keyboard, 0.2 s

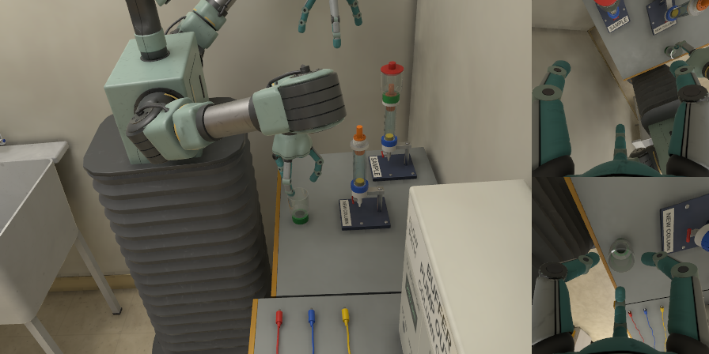R -12 718 934, 0 100 0, 65 0 -76, 68, tips 0 -42 147, 36 21 147, -36 21 146. L 112 434 1157, 0 100 0, 3 0 -100, 142, tips 0 82 147, 71 -41 147, -71 -41 147. Base. Camera 844, -7 60 80, 99 12 0

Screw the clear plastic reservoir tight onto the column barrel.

R> f3
